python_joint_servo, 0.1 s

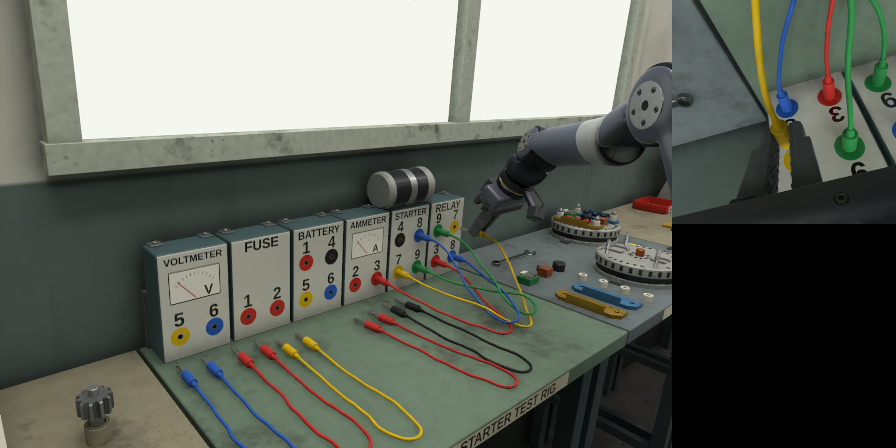R joints 22 45 56 22 52 -42, 699 -190 119, 54 9 -84, -19 98 -1, 12. Torso joints 388. Base. Camera -78 557 423, 85 -44 -28, -45 -89 3
arm.servo_j([0.386, 0.784, 0.982, 0.376, 0.907, -0.741])
arm.gripper.move(0.012)
torso.move(0.388)
base.move(0.000, 0.000, 0.000)

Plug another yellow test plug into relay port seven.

arm.servo_j([0.381, 0.794, 0.969, 0.372, 0.909, -0.732])
arm.gripper.move(0.000)
